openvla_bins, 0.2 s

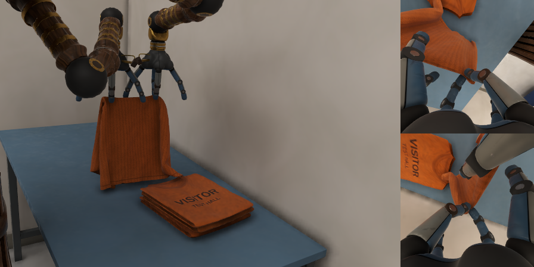R -177 -150 1554, -8 95 29, -23 -30 93, 0, tips 0 -1 177, 116 0 177, 1 18 176, -116 0 177. L -330 -131 1457, -7 95 29, 23 30 -93, 1, tips 0 3 177, 116 0 177, -1 -18 177, -116 0 177. Base. Camera 1489, 7 -95 -30

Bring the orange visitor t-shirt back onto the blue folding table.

122 134 141 128 128 128 0 128 128 128 128 128 128 128 128 128 128 128 128 123 134 140 128 128 128 0 128 128 128 128 128 128 128 128 128 128 128 128 128 128 128
